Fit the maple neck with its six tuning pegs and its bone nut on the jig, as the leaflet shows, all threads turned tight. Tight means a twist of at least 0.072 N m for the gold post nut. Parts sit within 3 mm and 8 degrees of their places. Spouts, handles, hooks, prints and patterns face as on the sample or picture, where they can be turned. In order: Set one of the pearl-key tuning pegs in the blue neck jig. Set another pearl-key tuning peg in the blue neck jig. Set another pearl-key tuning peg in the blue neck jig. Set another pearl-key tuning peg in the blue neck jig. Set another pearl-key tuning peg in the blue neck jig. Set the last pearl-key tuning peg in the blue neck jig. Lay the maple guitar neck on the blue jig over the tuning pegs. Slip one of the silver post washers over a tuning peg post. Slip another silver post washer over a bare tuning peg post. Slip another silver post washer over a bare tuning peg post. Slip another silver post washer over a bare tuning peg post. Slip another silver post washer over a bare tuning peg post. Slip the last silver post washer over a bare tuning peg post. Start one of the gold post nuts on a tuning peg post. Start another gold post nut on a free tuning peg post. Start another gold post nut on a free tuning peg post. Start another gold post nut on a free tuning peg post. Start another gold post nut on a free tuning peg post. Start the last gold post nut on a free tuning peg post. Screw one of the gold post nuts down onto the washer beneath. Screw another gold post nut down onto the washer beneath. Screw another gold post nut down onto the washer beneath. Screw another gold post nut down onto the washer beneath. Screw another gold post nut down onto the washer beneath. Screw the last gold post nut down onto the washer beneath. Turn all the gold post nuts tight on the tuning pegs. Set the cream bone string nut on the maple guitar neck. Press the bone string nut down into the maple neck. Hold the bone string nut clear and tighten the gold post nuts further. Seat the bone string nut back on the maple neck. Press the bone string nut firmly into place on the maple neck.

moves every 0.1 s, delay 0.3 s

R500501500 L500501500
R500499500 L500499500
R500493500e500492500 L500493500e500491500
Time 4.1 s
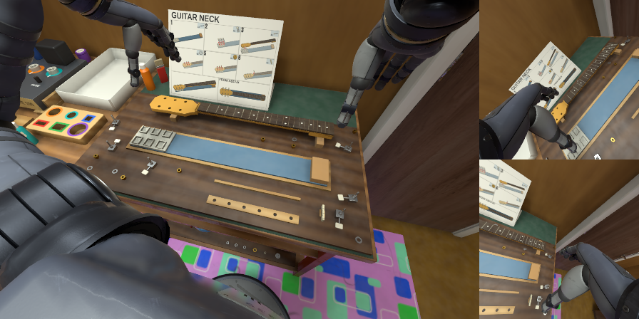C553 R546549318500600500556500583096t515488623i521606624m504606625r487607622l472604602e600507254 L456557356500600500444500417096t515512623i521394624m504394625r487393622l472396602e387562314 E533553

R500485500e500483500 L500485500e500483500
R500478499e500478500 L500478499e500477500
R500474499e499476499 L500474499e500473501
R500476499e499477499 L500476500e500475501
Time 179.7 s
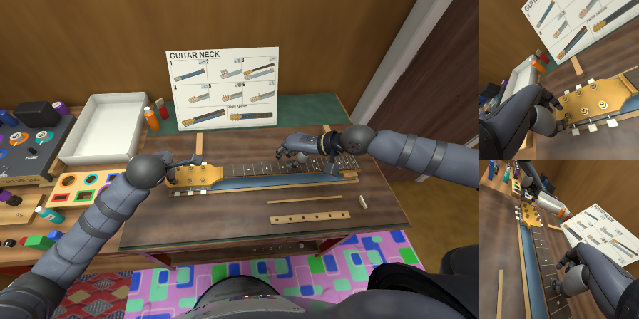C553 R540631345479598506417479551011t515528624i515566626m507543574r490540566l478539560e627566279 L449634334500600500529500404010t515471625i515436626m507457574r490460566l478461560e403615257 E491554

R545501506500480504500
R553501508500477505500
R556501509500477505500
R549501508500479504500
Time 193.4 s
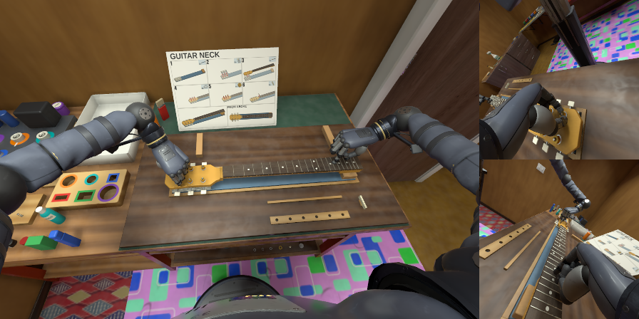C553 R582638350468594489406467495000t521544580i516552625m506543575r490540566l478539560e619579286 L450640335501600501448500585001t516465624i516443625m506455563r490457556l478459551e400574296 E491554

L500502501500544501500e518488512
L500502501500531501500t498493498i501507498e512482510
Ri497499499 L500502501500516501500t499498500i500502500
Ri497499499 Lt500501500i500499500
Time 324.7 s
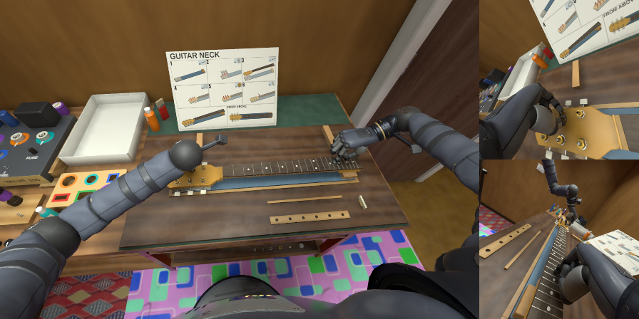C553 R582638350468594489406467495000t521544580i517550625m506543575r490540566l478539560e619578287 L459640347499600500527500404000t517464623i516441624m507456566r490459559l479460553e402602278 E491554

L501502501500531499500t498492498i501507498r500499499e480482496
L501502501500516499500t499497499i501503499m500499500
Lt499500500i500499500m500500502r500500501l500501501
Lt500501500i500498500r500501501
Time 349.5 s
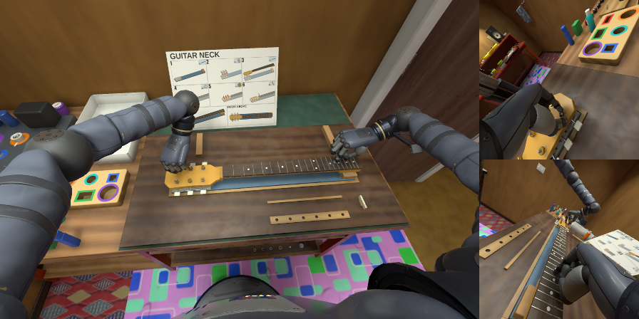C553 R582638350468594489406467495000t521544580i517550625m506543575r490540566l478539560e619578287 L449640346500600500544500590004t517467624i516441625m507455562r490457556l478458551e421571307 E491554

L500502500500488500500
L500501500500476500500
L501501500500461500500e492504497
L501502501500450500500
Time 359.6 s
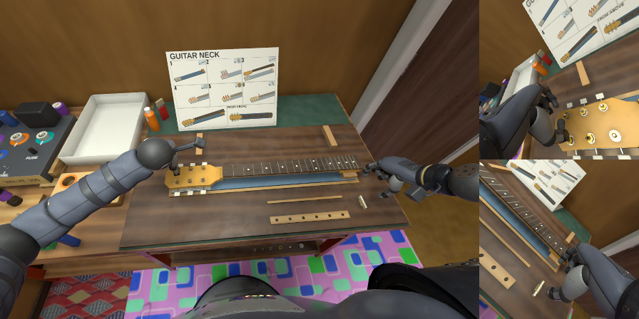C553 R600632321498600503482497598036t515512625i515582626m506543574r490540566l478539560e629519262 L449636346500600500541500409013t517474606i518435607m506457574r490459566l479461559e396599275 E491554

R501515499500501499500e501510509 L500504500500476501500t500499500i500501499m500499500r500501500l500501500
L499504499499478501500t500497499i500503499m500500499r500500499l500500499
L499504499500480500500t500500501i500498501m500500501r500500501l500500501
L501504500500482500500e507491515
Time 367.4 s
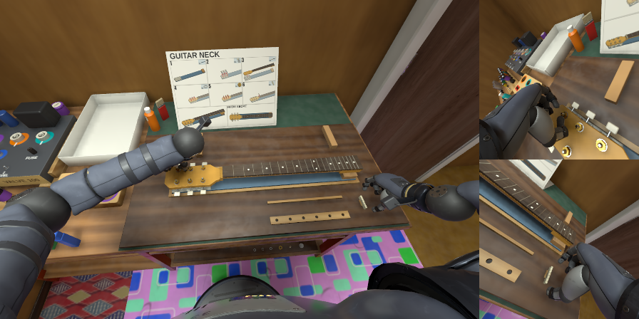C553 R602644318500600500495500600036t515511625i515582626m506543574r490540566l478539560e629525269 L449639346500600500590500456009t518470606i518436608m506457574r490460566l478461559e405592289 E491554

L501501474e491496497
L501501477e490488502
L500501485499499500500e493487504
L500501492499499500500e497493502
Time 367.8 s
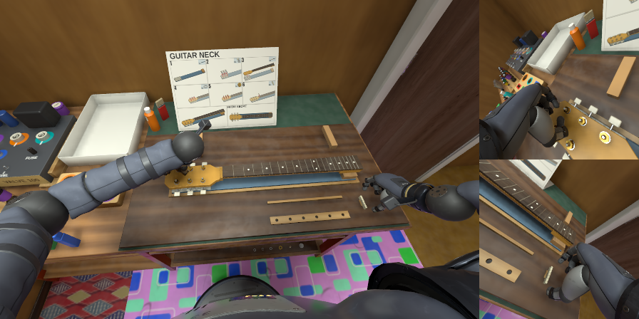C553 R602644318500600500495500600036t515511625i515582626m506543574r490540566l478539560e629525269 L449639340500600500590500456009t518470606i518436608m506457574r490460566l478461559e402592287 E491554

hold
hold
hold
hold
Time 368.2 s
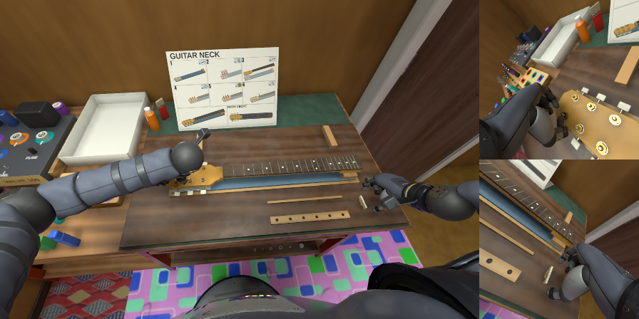C553 R602644318500600500495500600036t515511625i515582626m506543574r490540566l478539560e629526269 L449639334500600500590500457009t518470606i518436608m506457574r490460566l478461559e400589288 E491554

L501507500500499500500
L501512500500498500500e503499503
L501514500e502497504
L500512501t500496500i500505500e501497503
L500509500500501500500t500495500e500498501
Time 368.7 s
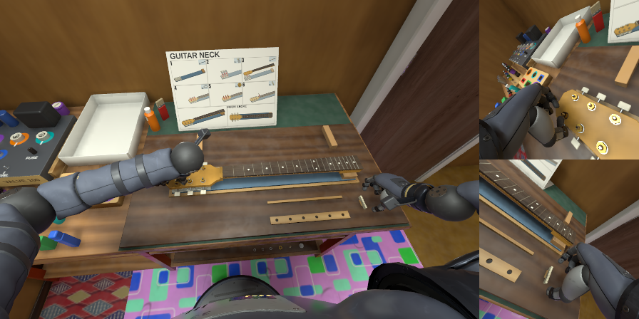C553 R602644318500600500495500600036t515511625i515582626m506543574r490540566l478539560e629526269 L449641334500600500591500458009t518470606i518436608m506457574r490460566l478461559e401589288 E491554

L500504499500502500500i501506500
Li501506500
L499502500500502500500t500503500i501505500
L500502500500506500500t500498498i501505497m500499500
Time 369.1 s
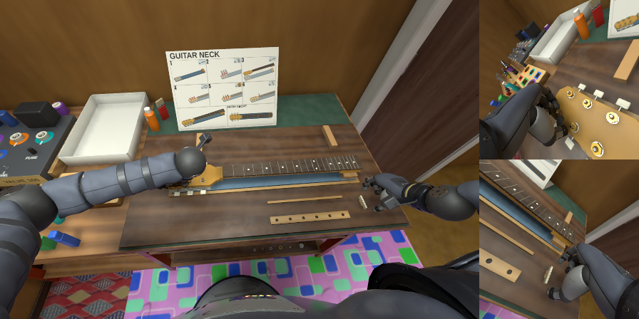C553 R602644318500600500495500600036t515511625i515582626m506543574r490540566l478539560e629525269 L449645334500600500591500458004t518467606i518439608m506457574r490460566l478461559e401588289 E491554

L501502500500511500500t501488493i502511492m501500498r500500497l501500498
L501502500500518500500t503479488i504518487m501500497
L500501500500524500500t503478486i505520485m500500497r500500497l501500497
L500502501500527500500t502477485i505522484m500500497r500500497
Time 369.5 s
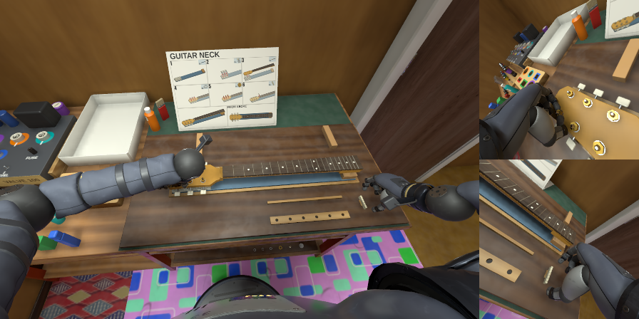C553 R602644318500600500495500600036t515511625i515582626m506543574r490540566l478539560e630526269 L449645334500600500587500450003t518467606i518442608m506457574r490459565l478461559e399587288 E491554

L500502501500527499500m500500497l501500498e481485492
L501502501500522499500m500500497r500500497l500500498
L501502501499516500500t499482489i504518488
L502502501499509500500t499494497i501507497m500500501r500500501l500500501
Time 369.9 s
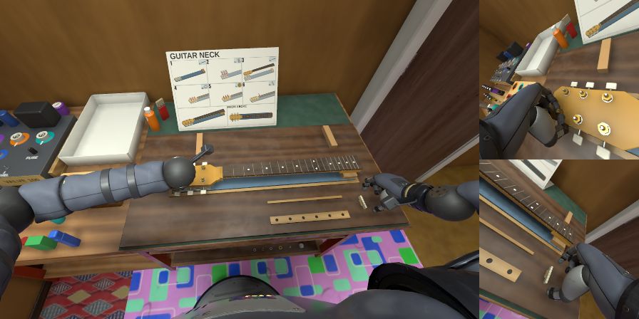C553 R602644319500600500495500600036t515511625i515582626m506543574r490540566l478539560e629526269 L449645334500600500567501426003t521467606i518441608m506457570r490460562l479460556e391582285 E491554

L502502501500503500500t500501500i500499500m500500502
Lt500503500i500498500
Lt500504501i499496500
Lt500504500i499496500
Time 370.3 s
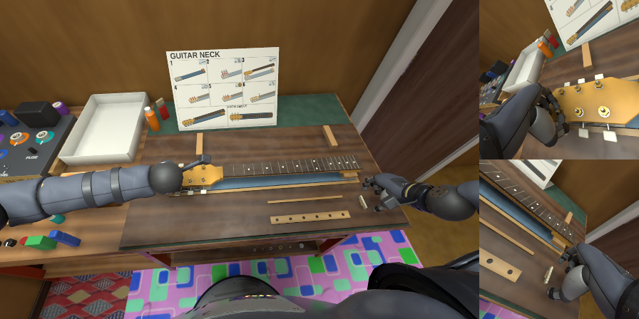C553 R602644318500600500495500600036t515511625i515582626m506543574r490540566l478539560e629525269 L449644334500600500551500414003t521467607i518441608m507457569r490460561l479460556e388580284 E491554

Lt500501500i499496501
hold
Li500497501
hold
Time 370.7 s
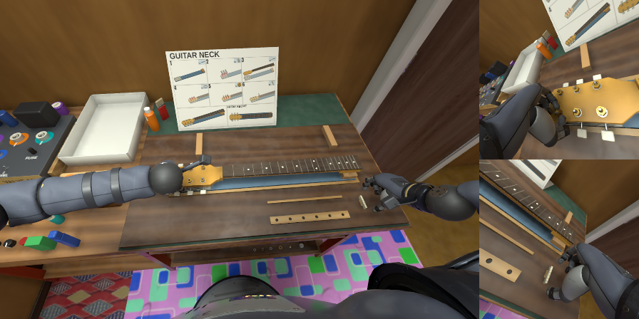C553 R602644318500600500495500600036t515511625i515582626m506543574r490540566l478539560e629525269 L449644334500600500551500414009t521470607i518437608m506457570r490460562l479460556e388580284 E491554

hold
L499501500500493500500i499498501
L499501500500484500500
L500501500500475500500
L501501500500470500500e522513512
L501501499500473500500
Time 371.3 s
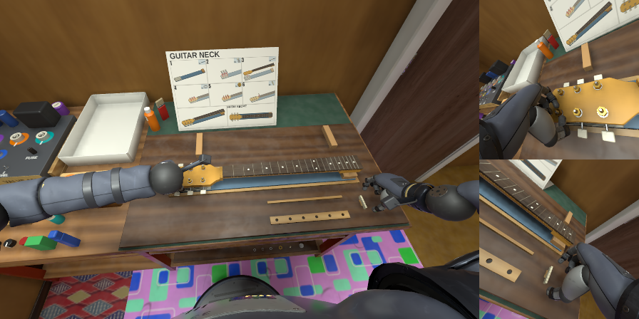C553 R602644318500600500495500600036t515511625i515582626m506543574r490540566l478539560e629525269 L449644334500600500557500418009t521470607i518436608m506457570r490460562l479460556e390582285 E491554

L500501500500480500500t496495500i500504500m500500505r500500504l500501504
L499502500i501506499
Li501506499l500500503
Lt500502499i501506499
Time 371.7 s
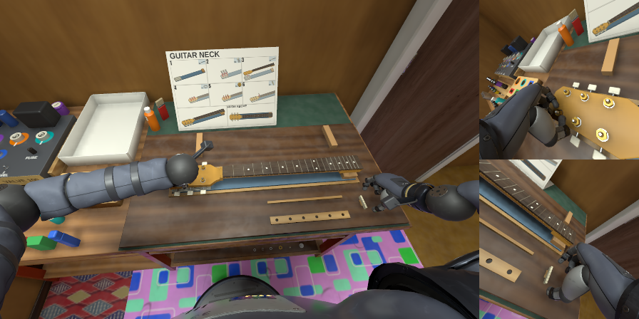C553 R602644318500600500495500600036t515511625i515582626m506543574r490540566l478539560e629525269 L449644334500600500584500446010t521470607i517435609m506457570r490460562l479460556e398587288 E491554

Lt500503499i501505500
Lt500502499i500501500
Lt500492496i501507495m500500498r500500499l500500499
Lt502482492i503514490m500500497r500500497l501500497
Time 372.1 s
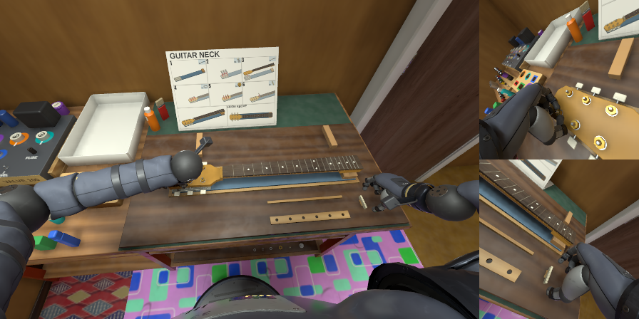C553 R602644318500600500495500600036t515511625i515582626m506543574r490540566l478539560e629525269 L449644334500600500587500450004t518468607i518442608m507457575r490460566l479461560e398587288 E491554

Lt503478487i505520485m500500497
L501501500t503479488m500500497r500500497l501499497
Lt503478487i505522485m500500497r500500497l501500497
Lm500500497l500500498
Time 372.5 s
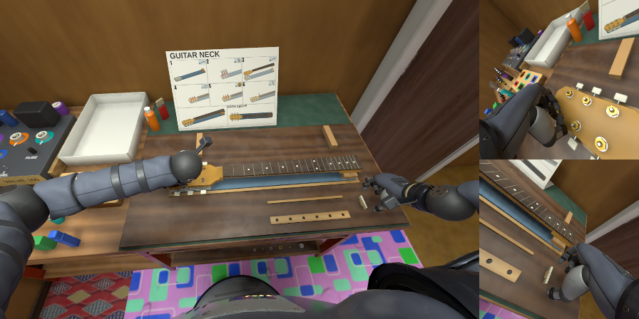C553 R602644318500600500495500600036t515511625i515582626m506543574r490540566l478539560e629525269 L449644334500600500586500450002t518467606i518443608m507457572r490460564l479461558e398587288 E491554

Li505522484m500500497r500500497l500500498
Li505522483m500500497l500500498
Lm500500497r500499497l500499498
hold
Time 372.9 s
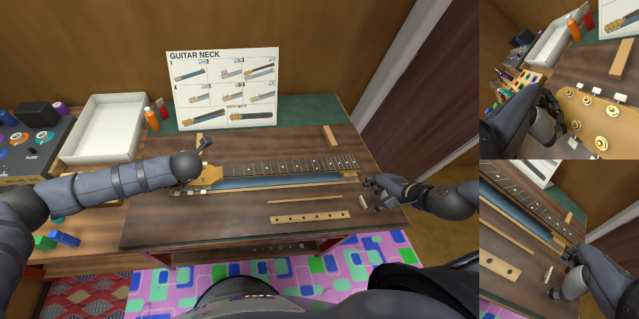C553 R602644318500600500495500600036t515511625i515582626m506543574r490540566l478539560e629525269 L449644334500600501586500450001t518466606i518443609m507456569r491460560l479461555e398587288 E491554

L501502500499500500500m500500497l500499498
Lm500499498r499499499
hold
hold
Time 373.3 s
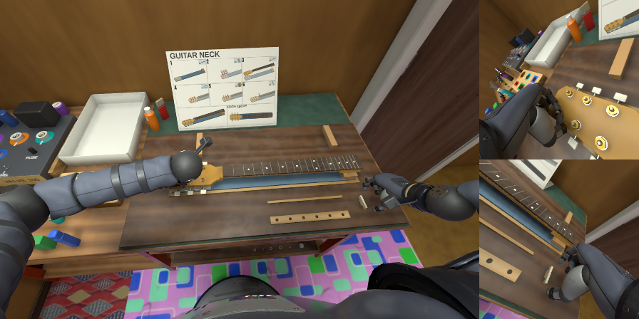C553 R602644318500600500495500600036t515511625i515582626m506543574r490540566l478539560e629525269 L449644334500600500586500450001t518466606i519443609m507456565r491459557l479459552e399587288 E491554

L500502501500501500500m500499499r500499499l500499499
L500502501500505500500
L500502500500510500500
L500502501500516499500
L500502501499521499500e485488494
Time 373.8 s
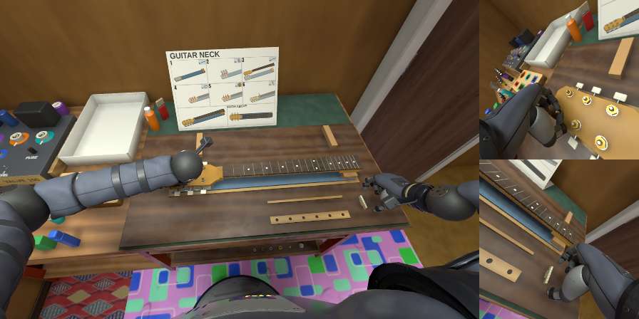C553 R602644318500600500495500600036t515511625i515582626m506543574r490540566l478539560e629525269 L449644334499600500584501446002t518466606i519443609m507455563r490458556l478458551e398587288 E491554

L500502500500523500500
L500502500500523500500
L500502500499519500500
L500502500499514500500
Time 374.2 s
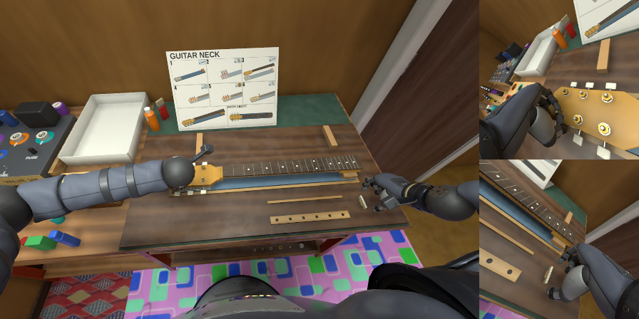C553 R602644318500600500495500600036t515511625i515582626m506543574r490540566l478539560e629526269 L449645334500600501564501423002t518466606i519443609m507455563r490458556l478458550e392583286 E491554

L501502500500507499500
hold
hold
L501502500500505500500
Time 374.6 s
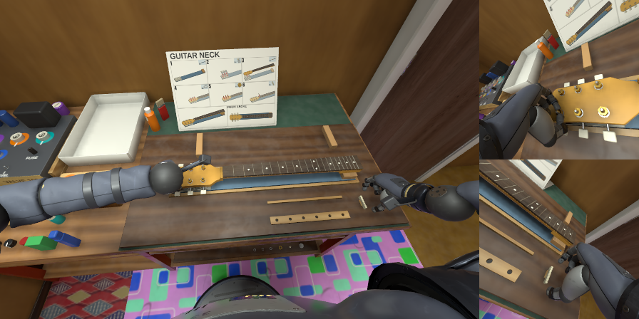C553 R602644318500600500495500600036t515511625i515582626m506543574r490540566l478539560e630526269 L449644334500600500550500413002t519466606i518443609m507455563r490458556l478458550e388580283 E491554

L501502500500510500500e494493498
L501502501499510500500
L501502500499508500500
hold
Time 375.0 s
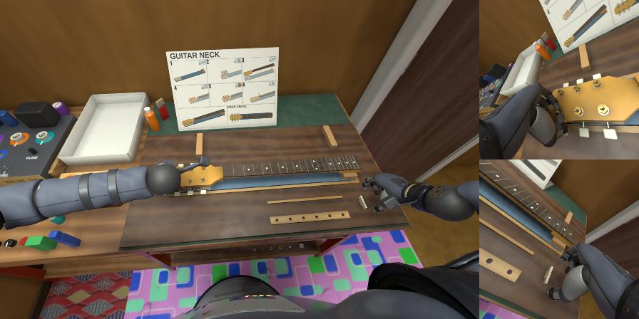C553 R602644318500600500495500600036t515511625i515582626m506543574r490540566l478539560e629526269 L449644334500600501544501410002t520466606i518443609m507455563r490458556l478458550e386579282 E491554

L501502500500502500500t499483490i504518487r500499500
Lt499494497i501507496r500499500
Lt500501500i500499500r500501500
Lt500502500i500498500r500501500
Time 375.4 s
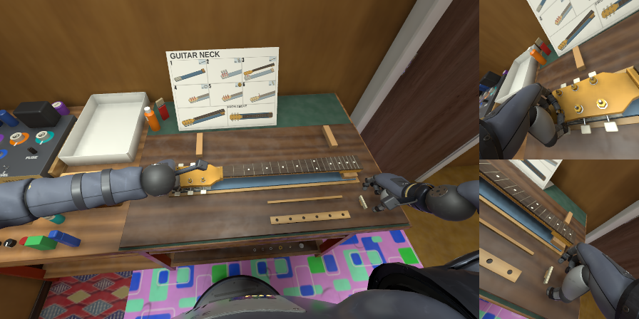C553 R602644318500600500495500600036t515511625i515582626m506543574r490540566l478539560e629525269 L449644334499600500537500407003t520466606i518443609m507455563r490457556l478458550e385577282 E491554

L501502500t500504501i499497500
Lt500505501i499495500
Lt499504500i499493500m500501505r500501504l501502502
Lt498501499i499493499m500502507l500502505
Lm500502507r500501507l500501504
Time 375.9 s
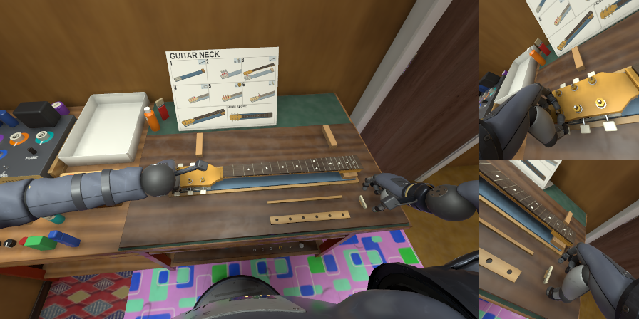C553 R602644318500600500495500600036t515511625i515582626m506543574r490540566l478539560e629525269 L449644334500600500537500407007t520469607i518440608m507455563r490458556l478458550e385578282 E491554

Lt499499500m500500506l500501505
Lt499499500i500502500m500500505r500500504
Ll501501504
Lr500500502l501500502
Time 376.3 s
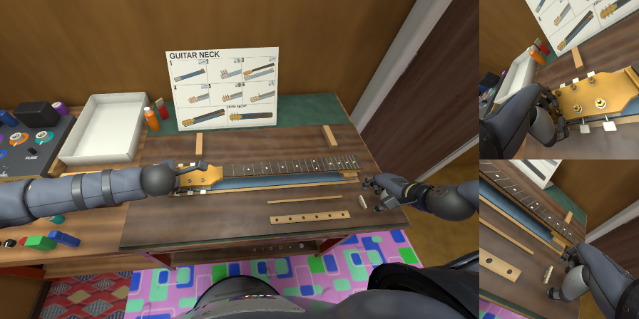C553 R602644318500600500495500600036t515511625i515582626m506543574r490540566l478539560e629525269 L449644334500600500537500407011t518471606i517433607m507457570r490459562l478460555e385578282 E491554

hold
Ll500500501
L500500500
L500497500500501500500
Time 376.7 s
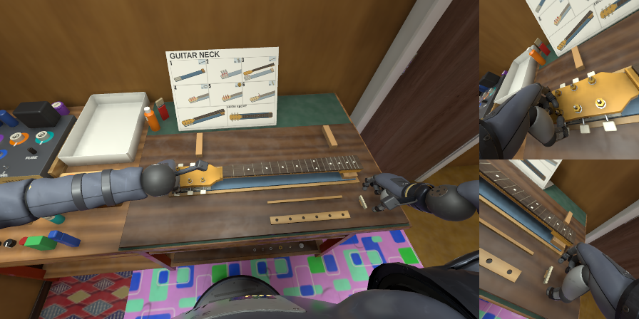C553 R602644318500600500495500600036t515511625i515582626m506543574r490540566l478539560e629525269 L449644334500600500537500407009t518470606i518435608m507457574r490459566l479461559e385578282 E491554

L500493500500504500500
L500494501500513500500
L500497501500523500500
L500500500500533499500e481481485
L500500500500538499500
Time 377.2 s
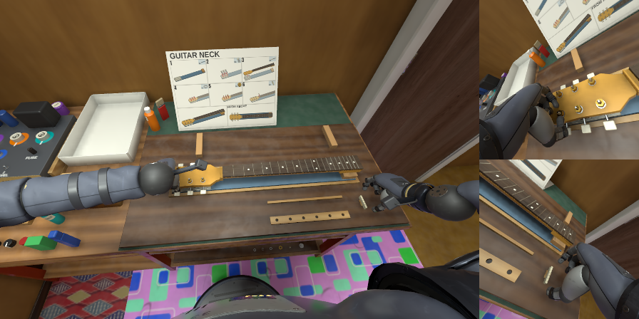C553 R602644318500600500495500600036t515511625i515582626m506543574r490540566l478539560e629525269 L449642335499600500524500403009t518470606i518435608m507457574r490459566l479461560e383576281 E491554

L499502501500536500500
L500503501500529500500
L500507500500517499500
L500509500500507499500t500496500i500504500
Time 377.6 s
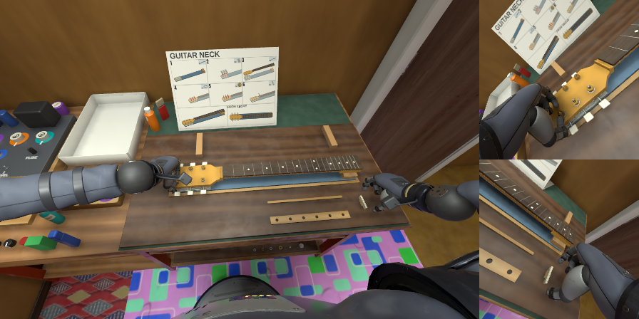C553 R602644318500600500495500600036t515511625i515582626m506543574r490540566l478539560e629525269 L449642335499600500478500402009t518470606i518435608m507457574r490459566l479461560e376568275 E491554

L500508500500503500500i501505500
Lt500496500i501505500
Lt500502500i501505500
Li500505500
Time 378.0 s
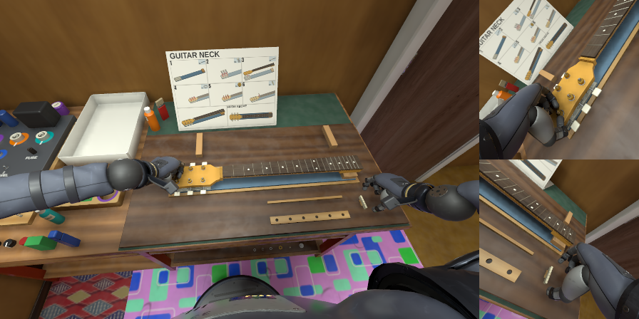C553 R602644318500600500495500600036t515511625i515582626m506543574r490540566l478539560e629525269 L449644335500600500462500407005t517468606i518438608m507457574r490459566l479461560e375567274 E491554

Li500505500
Lt501496499i501504498l500500499
Lt501486494i502511493m500500497r500500498l500499498
L499502499500501500500t502478488i504517487r500500497l501500497
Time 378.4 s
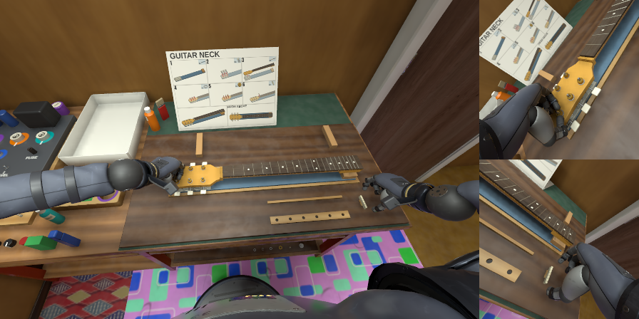C553 R602644318500600500495500600036t515511625i515582626m506543574r490540566l478539560e629525269 L449644335500600500462500407005t517470606i518443608m507457574r490459566l479461560e375567274 E491554

L500502500500506500500t503477486i505520484m500500497l501499497
L500502500500513500500t503478487i505521485m500500497r500500497e499487503
L501503500499521500500t503476485i506523483m500500497r500500497l501500498
L501503500499526500500t502478486i505522484m500500497l500500498
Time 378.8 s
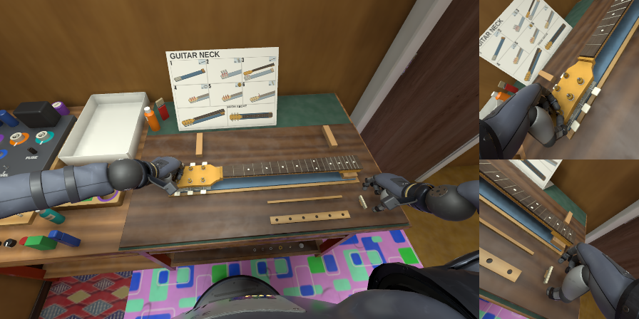C553 R602644318500600500495500600036t515511625i515582626m506543574r490540566l478539560e629525269 L449644335500600500459500409003t518468607i518442608m507457571r490460563l479461557e375566274 E491554

L502503499500526500500m500500497r500500497l500500498
L502503498500523500500t500477485i506523483m500500497l500500498
Re500499499 L502502498499520500500m500500497r500499497l500499498e511475517
L501502499499518500500m500500497l500499498e508488511
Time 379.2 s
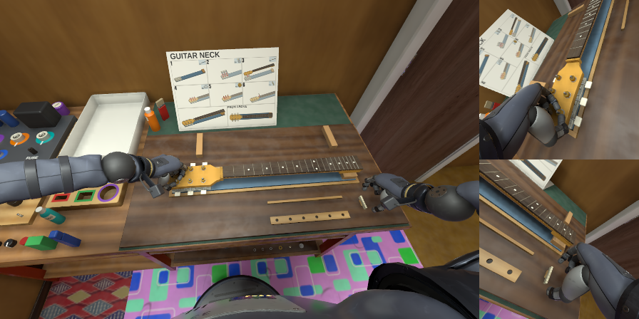C553 R602644318500600500495500600036t515511625i515582626m506543574r490540566l478539560e630526269 L450645336500600500431500427003t521467607i518443609m507457567r491460560l479460554e376557278 E491554

L501502499500516500500
L501502499500510500500t497477484m500499499r499499499l500499499
Lt498482489i504518487
Lt498493497i501507496r500499500
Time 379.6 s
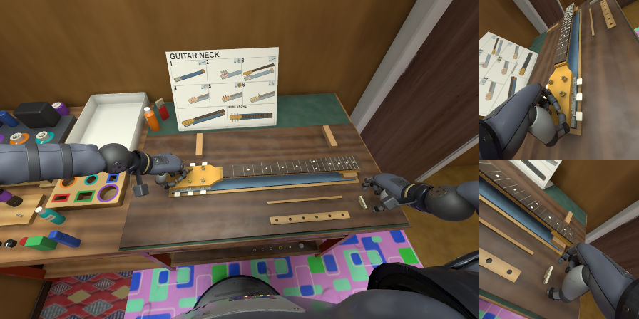C553 R602645318500600500495500600036t515511625i515582626m506543574r490540566l478539560e629526269 L449645336500600500414500449003t523467607i518443609m507457563r491459557l479459552e379551282 E491554

L501502498500501500500t499501500i500499500m500501501r501501501l500501501
Lt500502500i500498500
Lt500504501i500496500
Lt500505500i499495500
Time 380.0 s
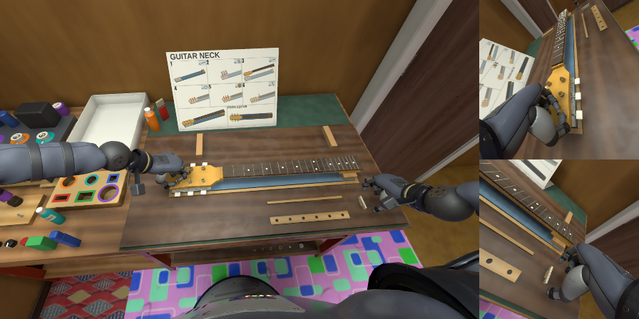C553 R602645318500600500495500600036t515511625i515582626m506543574r490540566l478539560e630526269 L450645336500600500413500450003t523467607i518443609m507456563r490458557l478459552e379552282 E491554

Lt497505501i499493500m500500504r499500503l500500502
Lt495504500i499494499m500500506r499500504
Lt494502499i499495499m500500506r499501503l501501505
Lt495501499i500499500m499500506r500500502l500500503
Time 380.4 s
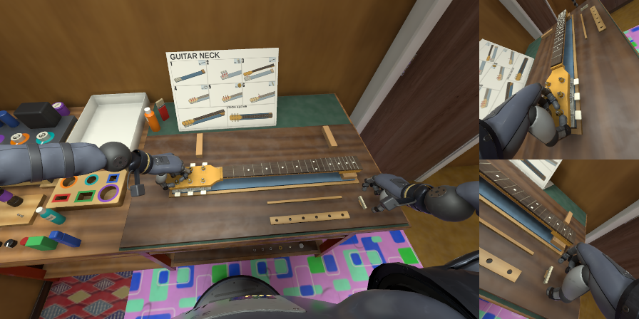C553 R602645318500600500495500600036t515511625i515582626m506543574r490540566l478539560e630526269 L450645335500600500413500451010t522472607i518438608m507457565r491459558l478460553e379552282 E491554

Lt498498499i500502500r500500502l500500503
Lt500497500r500500502l500500502
Lt501497500i500502500m500499501r500500502
L500501500500499500500t501498500r500500502
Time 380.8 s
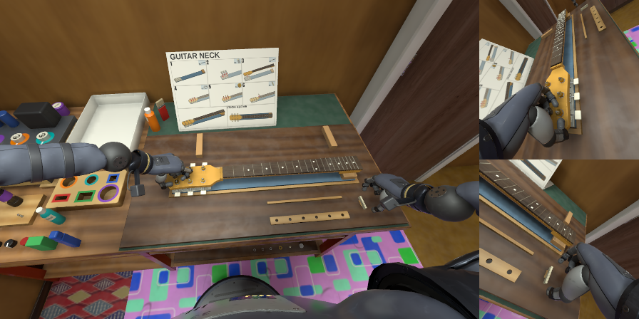C553 R602645318500600500495500600036t515511625i515582626m506543574r490540566l478539560e630526269 L450645335500600500413500451013t516474606i517434608m506457573r490460562l478460557e379552282 E491554

L500501500500493500500r500500502l501500501e498499498
L500501499500486500500r500500502e495505493
L500501498500480500500l500501501e491518486
L499501499500477500500e489532479
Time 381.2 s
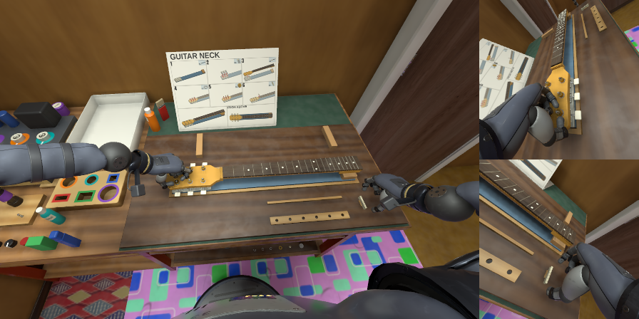C553 R602644318500600500495500600036t515511625i515582626m506543574r490540566l478539560e629526269 L450645335500600500415500447010t517470606i518436608m506456574r490460565l478460559e379552282 E491554

L498502500500476500500
L498501501500476500500
L500501501501478500500t500498500i500502500
L500501501501486500500t500495500i500505500
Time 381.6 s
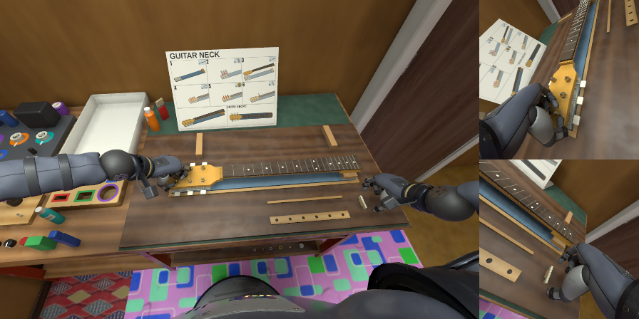C553 R602644318500600500495500600036t515511625i515582626m506543574r490540566l478539560e629526269 L450645335500600499436499423009t517470606i518436608m506456574r490460566l478461560e375562275 E491554

hold
L500502500500500500500i500505500
L500502500t500502500i500505500
Li500505500
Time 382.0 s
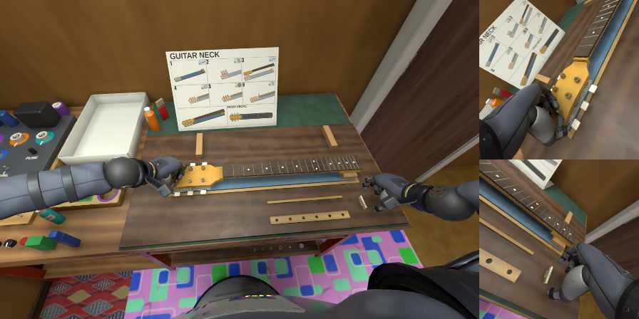C553 R602644318500600500495500600036t515511625i515582626m506543574r490540566l478539560e629526269 L449645335500600500453500412005t517468607i518440608m506456574r490460566l478461560e374568273 E491554

Lt501495497i501506497r500500499l501500499
Lt502485492i503513491m500500497r500500497l501499497
Lt503477486i504519485
L500502499500504500500t503477486i505520485m500500497r500500497l501500497
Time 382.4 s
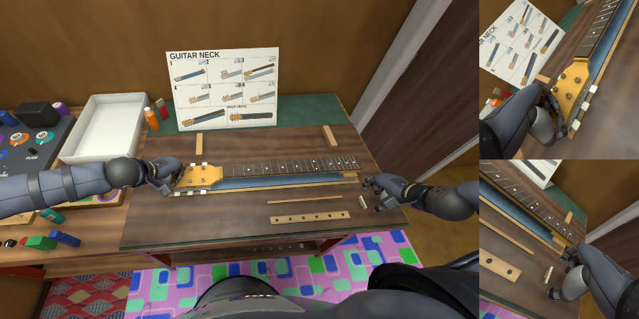C553 R602645318500600500495500600036t515511625i515582626m506543574r490540566l478539560e629526269 L449645335500600500453500412004t517468607i518443608m506456574r490460566l479461559e374568273 E491554

L500502500500508500500t503476485i505522484m500500497r500500497l500500498
L501502500500513500500m500500497r500500497l500500498
L501502500500517500500i505522483m500500497r500500497l500500498
L501503500499520500500m500500497r500500497l501499498
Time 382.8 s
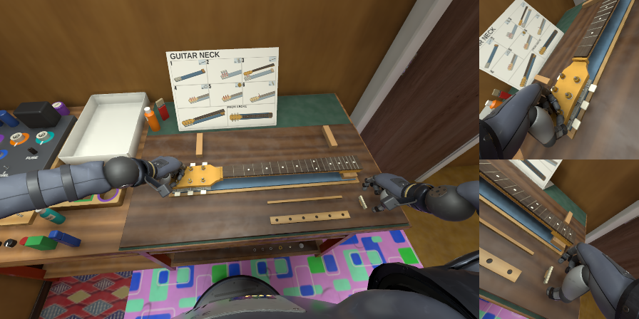C553 R602644318500600500495500600036t515511625i515582626m506543574r490540566l478539560e630526269 L449645335500600500448500415003t518467607i518442609m506456570r490460562l479461556e374566273 E491554

L501502499499520500500
L501502499500517500500m500500497r500499498l500499498
L502502499500513500500
L502502499500508500500
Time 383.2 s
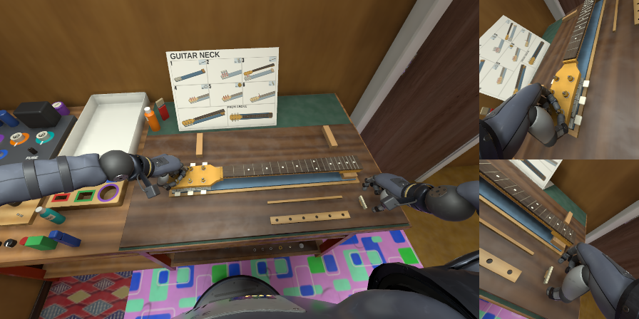C553 R602644318500600500495500600036t515511625i515582626m506543574r490540566l478539560e630526269 L449644335500600500427500431003t521467607i518442609m506456566r490460559l479460553e375559277 E491554

Lm500499498r499499499l500499499
hold
hold
Lt498485492i503515491
